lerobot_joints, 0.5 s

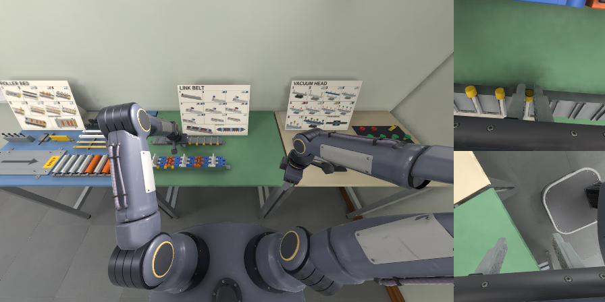R joints 25 5 30 127 -28 54 -46, 321 -233 191, 0 0 -100, -93 37 0, 67. L joints -2 56 -18 81 -5 23 -5, 627 266 28, 34 0 -94, 1 100 0, 12. Torso joints 584. Base. Head 0 53. Camera 47 0 740, 60 0 -80, 0 -100 0
{"right_j1.pos": 25.5, "right_j2.pos": 4.9, "right_j3.pos": 30.3, "right_j4.pos": 126.9, "right_j5.pos": -28.3, "right_j6.pos": 54.4, "right_j7.pos": -45.8, "right_grip.pos": 61, "left_j1.pos": -1.9, "left_j2.pos": 55.5, "left_j3.pos": -17.7, "left_j4.pos": 80.5, "left_j5.pos": -5.4, "left_j6.pos": 22.8, "left_j7.pos": -4.7, "left_grip.pos": 11, "t1.pos": 584.5, "forward.pos": 0.0, "left.pos": 0.0, "turn_left.pos": 0.0, "pan.pos": 0.0, "tilt.pos": 53.0}

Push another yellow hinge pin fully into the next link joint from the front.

{"right_j1.pos": 25.5, "right_j2.pos": 4.8, "right_j3.pos": 30.3, "right_j4.pos": 126.9, "right_j5.pos": -28.3, "right_j6.pos": 54.4, "right_j7.pos": -45.8, "right_grip.pos": 61, "left_j1.pos": -2.7, "left_j2.pos": 53.7, "left_j3.pos": -18.0, "left_j4.pos": 81.1, "left_j5.pos": -5.5, "left_j6.pos": 24.2, "left_j7.pos": -4.5, "left_grip.pos": 0, "t1.pos": 584.6, "forward.pos": 0.0, "left.pos": 0.0, "turn_left.pos": 0.0, "pan.pos": 0.2, "tilt.pos": 52.9}
